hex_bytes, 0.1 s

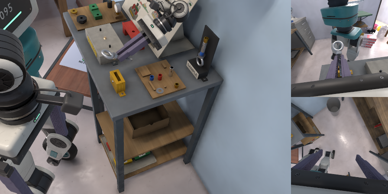R -165 497 242, 0 100 0, -26 0 -97, 128. L -52 676 738, -78 50 -37, -43 0 90, 11. Base. Camera 831, 4 77 63, 100 -6 0

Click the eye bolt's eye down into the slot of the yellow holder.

80080080080080080000080580080D7FE81A5C1FFF800800800
